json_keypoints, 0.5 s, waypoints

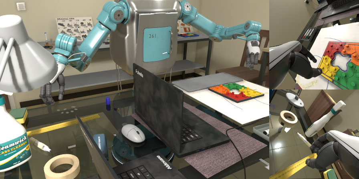R 314 -638 128, 0 0 -100, 47 -88 0, 29, tips 15 25 124, 24 69 125, 6 70 125. L 511 337 143, 0 0 -100, -76 64 0, 12, tips 15 -28 124, 15 -66 125, 7 -43 74. Base. Camera 1119 -806 469, -78 51 -37, 55 83 -1
{"right": {"points": [314.5, -638.2, 247.9, 302.7, -615.9, 128.1, 325.9, -659.5, 127.8], "thumb": [15.2, 24.7, 124.0], "index": [23.6, 68.7, 124.9], "middle": [6.1, 69.6, 125.3]}, "left": {"points": [511.1, 337.1, 263.0, 498.9, 346.8, 142.9, 523.3, 326.3, 143.0], "thumb": [15.2, -28.0, 124.5], "index": [14.8, -66.2, 125.3], "middle": [6.7, -43.3, 74.0]}, "base": [0.0, 0.0, 0.000]}

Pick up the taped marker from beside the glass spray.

{"right": {"points": [356.8, -732.4, 183.7, 347.1, -710.5, 63.6, 366.5, -755.5, 63.8], "thumb": [15.3, 24.6, 124.0], "index": [23.6, 69.3, 124.9], "middle": [6.1, 69.4, 126.0]}, "left": {"points": [511.2, 336.9, 262.8, 499.0, 346.7, 142.8, 523.3, 326.2, 142.8], "thumb": [15.2, -27.6, 124.5], "index": [14.7, -66.4, 125.7], "middle": [6.6, -43.3, 73.8]}, "base": [-0.1, 0.1, 0.000]}
